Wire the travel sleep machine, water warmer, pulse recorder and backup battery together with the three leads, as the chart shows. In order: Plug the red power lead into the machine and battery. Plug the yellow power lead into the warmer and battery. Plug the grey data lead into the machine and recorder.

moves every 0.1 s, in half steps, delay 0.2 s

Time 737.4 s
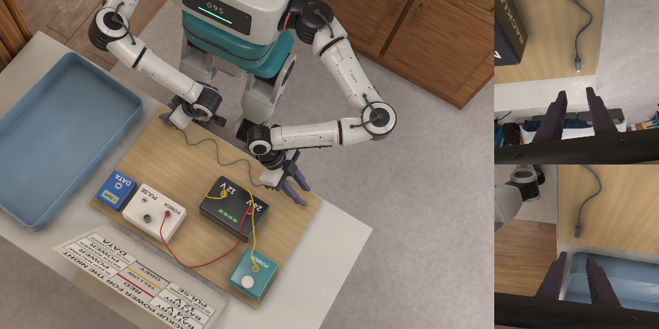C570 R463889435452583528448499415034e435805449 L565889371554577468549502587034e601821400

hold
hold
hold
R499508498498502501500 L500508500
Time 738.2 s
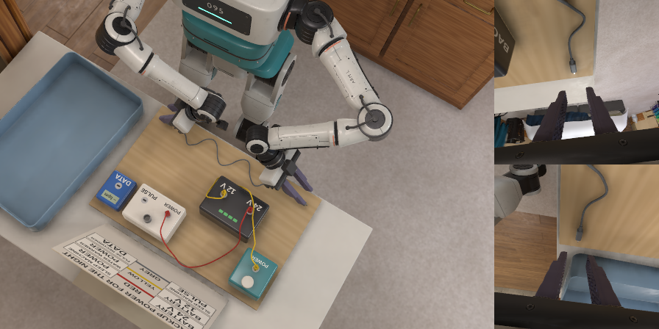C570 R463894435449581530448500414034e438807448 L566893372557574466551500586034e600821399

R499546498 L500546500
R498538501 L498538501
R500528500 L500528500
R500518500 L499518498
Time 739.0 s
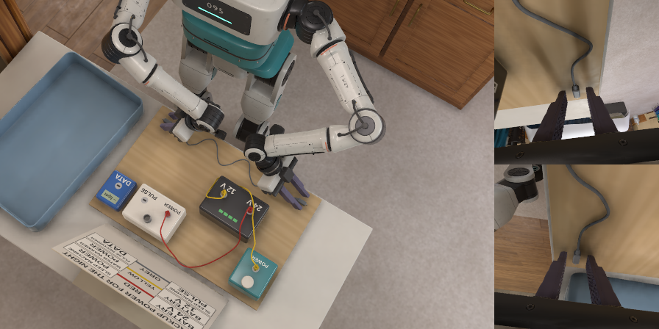C570 R463907435450581531447500415034e440816447 L566907372557574465552500586034e596825398

hold
hold
hold
hold
hold
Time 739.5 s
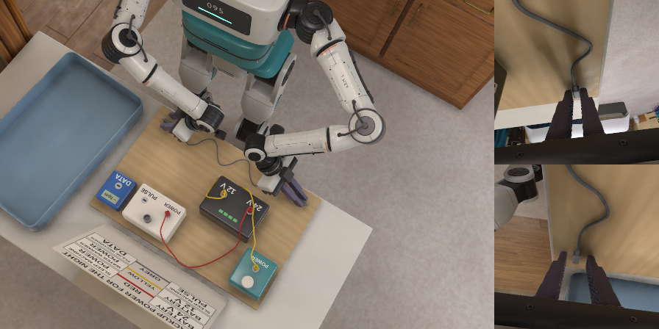C570 R463907435450581531447500415024e440816447 L566907372557574465552500586012e596825398

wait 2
R500494500 L500494500
R500486500499500498500 L498486501
R502474499498500497500 L492474505502500503500
R503464498496500493500 L483462511505500508500
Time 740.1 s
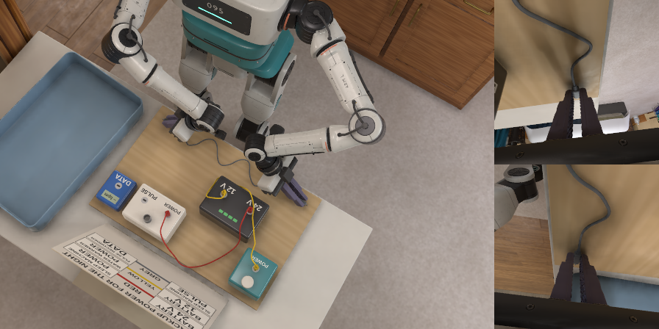C570 R463907435450581531447500415011e440816447 L566907372557574465552500586011e596825398

R502454496492500486500 L468448517508500514500
R503446493488500481500 L454440524512500519500
R504444491487502475500 L441436530515500524500
R501448487486502474500 L433438532517498527500
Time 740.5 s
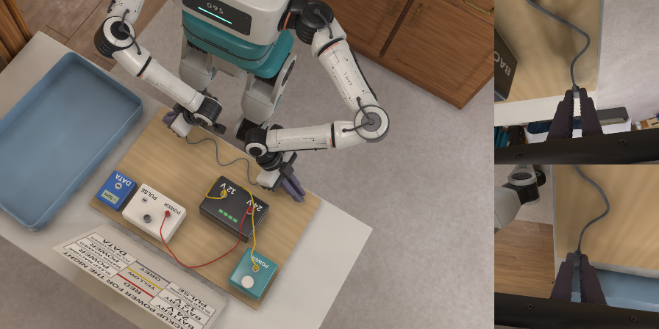C570 R463899435455585528447499415011e435809449 L563899374552579468552500585011e598821399

R497456483485500472500 L426446532517498527500
R491464478482500471500 L420456531517500527500
R485474472482500471500 L414466528518500529500
R481482469483500473500e461500529 L411474527518500529500e476486489
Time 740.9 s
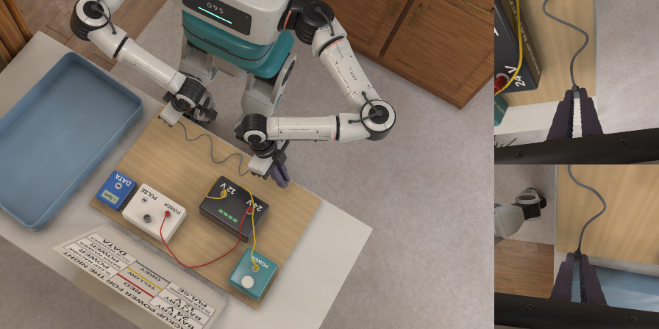C570 R464888432473595518447500415011e420801456 L548885381536591478552500586011e599816399

R478486469483500473500e436506549 L408478527518500529500
R478486469482500471500e432514557 L408478527518500529500
R475488468481500469500e439520557 L407476528518500529500
R477488467482500471500e445520558 L407476525516500530500
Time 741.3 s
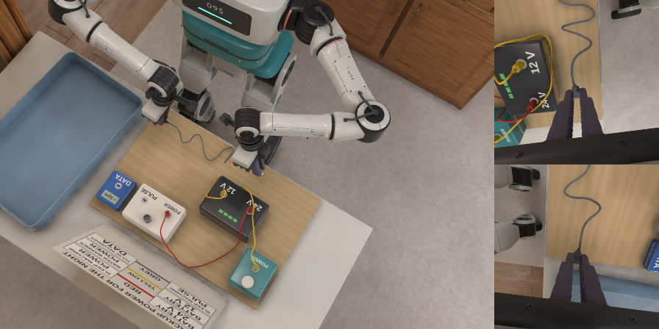C570 R460883425493600505447500415011e406800466 L529879387516598491552500586011e593813396

R476486465482500471500 L409478517517500532500
R474488462482500471500 L409482510517502532500
R471492457482500471500 L408486496516500530500
R468496452483500473500 L409490484516500530500
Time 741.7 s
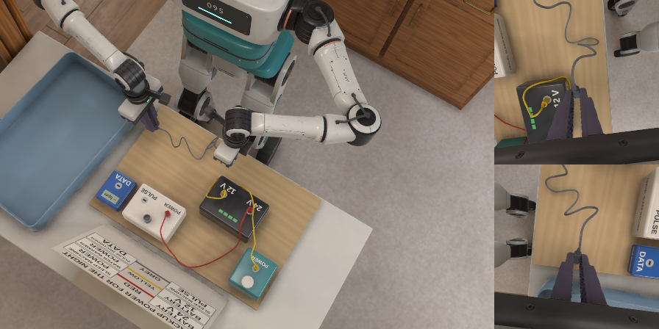C570 R455881419512599492447500415011e393805479 L511874392497600502552500586011e587814394

R467498447483500473500 L411494471516500530500
R466498446482500471500 L411496464516500530500
R463500445482500471500 L409496460516500530500
R463500445480500472500 L411498459516500530500
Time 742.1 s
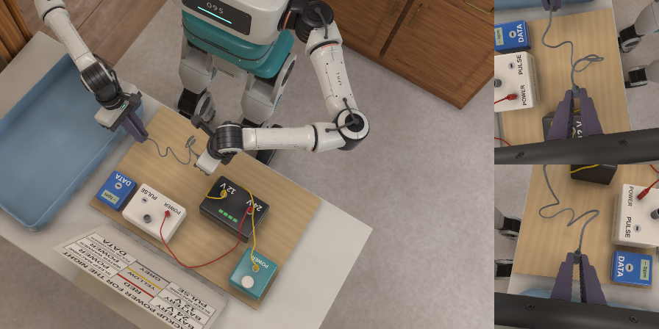C570 R448879408535591479447501415011e387813488 L489871389473595517552500585011e580818392

R462504443480500472500 L416502456516500530500
R462512443482500471500 L419510454516498530500
R464522447483500473500 L428522453515498528500
R466528450483502477500 L438532454513500525500
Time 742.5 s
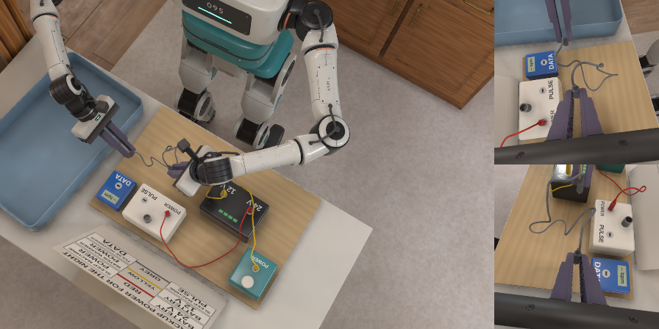C570 R440879396554577467448500415011e386823491 L470871381454583530553499585011e569824391

R471532457487502482500 L453536459508500521500
R479536466490500487500 L464540466506498513500
R486534478 L475538475503498508500
R492528486499502498500 L484530486
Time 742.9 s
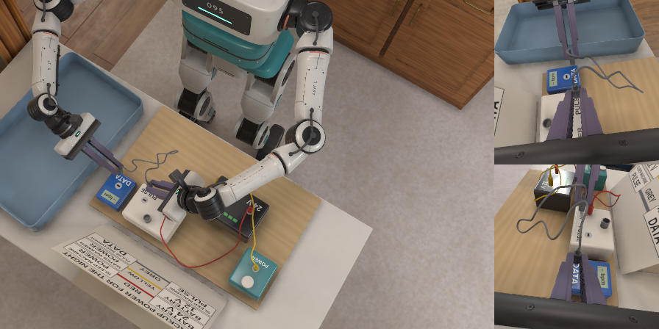C570 R432885385567562459447501415011e390834487 L456877371439570538553500585011e556832392

R495518492 L491520494
R497510495 L495512496
R499506498 L498506497
hold
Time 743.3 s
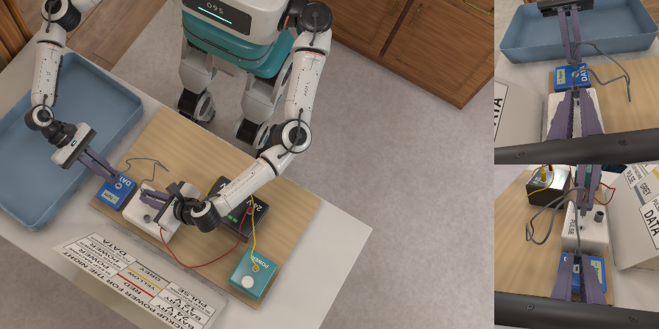C570 R430891381569559458447500415011e393839484 L452883368436567539552500585011e549835394

L500500500
hold
hold
hold
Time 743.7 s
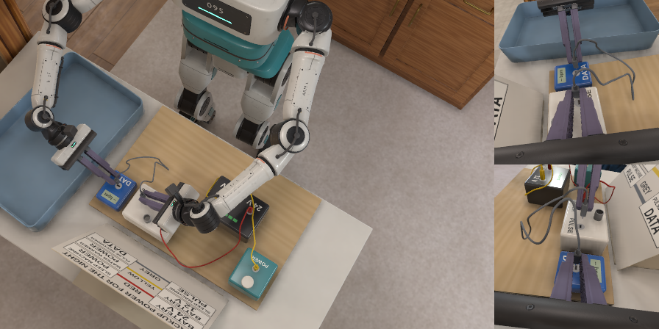C570 R430892381568559458447500415011e394839483 L452884367437567539552500585011e548835394

hold
hold
hold
R501502497 L500504500
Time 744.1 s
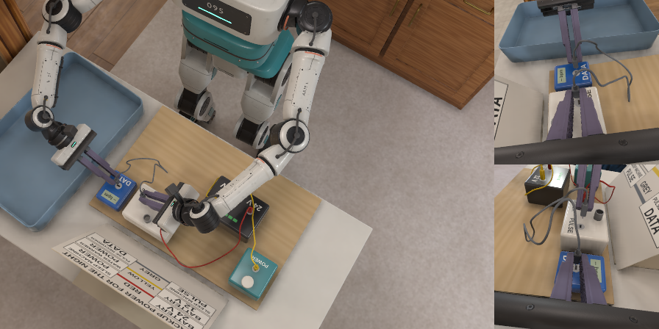C570 R430892381568559458447500415011e394839483 L452884367437567539552500585011e548835394

R501506497 L501510502
R501510497 L501516502
R499512498 L501518502
R499512498 L500518500
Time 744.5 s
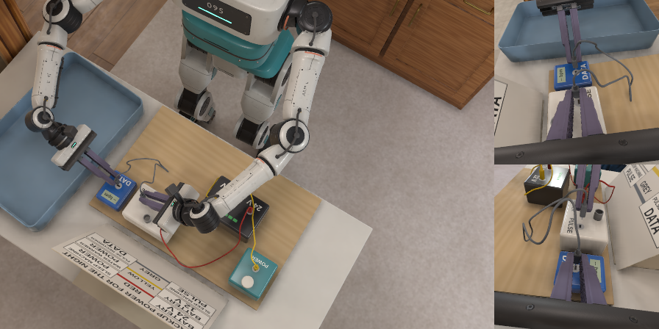C570 R430892381568559458447500415011e394839483 L452885367437567539552500585011e548835394

R501514497 L500516500
R502514499 L500516500
R500516500 L500518500
R498518501 L500518500
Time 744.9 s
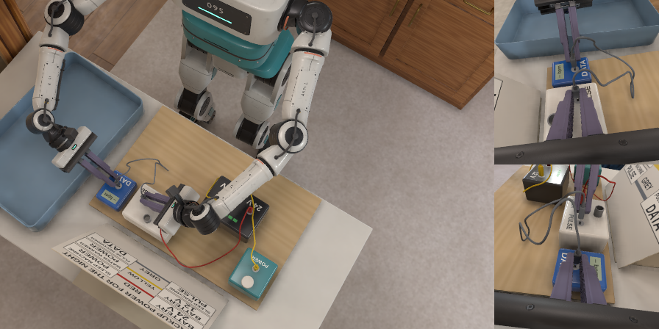C570 R430895380568559458447500415011e395840482 L452889368437567539552500585011e547837395

R498524501 L500522500
R498530501 L502526499
R498534501 L502530499
hold
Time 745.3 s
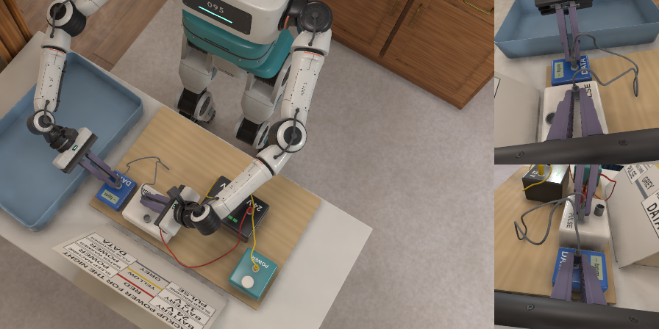C570 R430896380569558457447500415011e396842481 L452891368436566539552501585011e546838395

R500534500
hold
hold
R498534501
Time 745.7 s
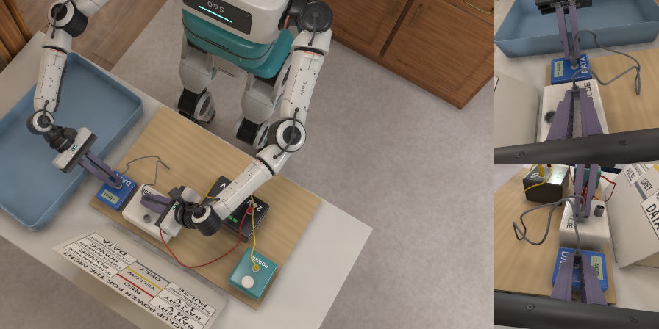C570 R430896380570556456447500415011e397842481 L452892368435566539552501585011e546839396

R497534502
hold
R500534500
R502534499
R503534498
R502534499
R500534500
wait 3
R500530500 L500514500
R500524500 L500508500
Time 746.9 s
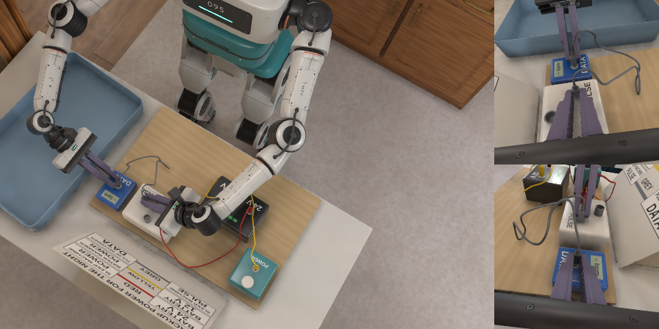C570 R430896380570557456447500415011e397842481 L452892368435566538552501585011e546839396

R500516500 L500502500
R500508500503500505500 L502496499
R500502500
R500498500
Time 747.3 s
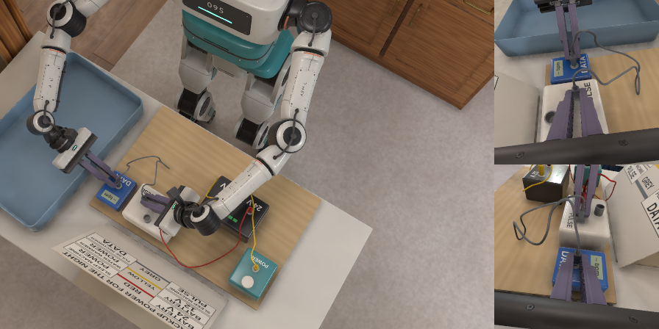C570 R430896380569558457447500415011e396842481 L452892368436567538552501585011e546838395

R500496500
hold
hold
hold
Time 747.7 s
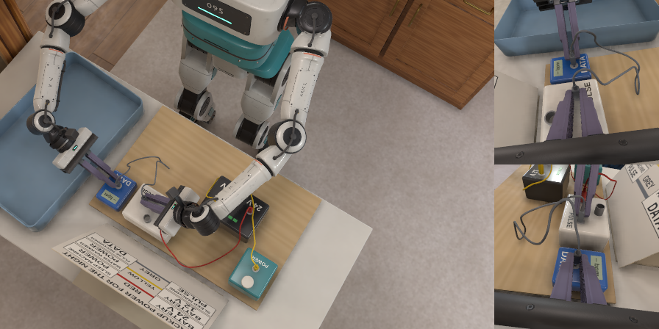C570 R430896380568559458447500415011e395841482 L452892368437567539552500585011e546838395

R500502500
R500506500 L500496500
R500508500
R500508500
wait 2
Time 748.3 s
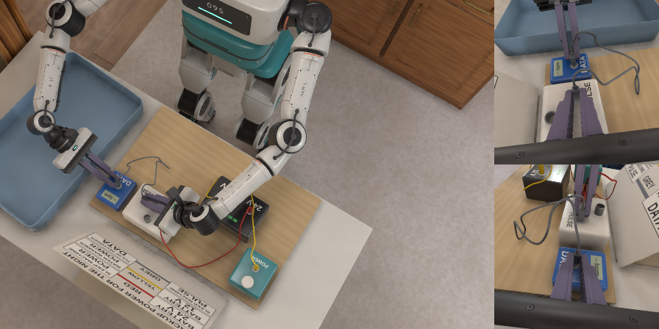C570 R430896380569559458448500415011e396841482 L452892368437567538552500585011e546838395

R498504501
R498502501
hold
R497502502
R497506502
R498508501
hold
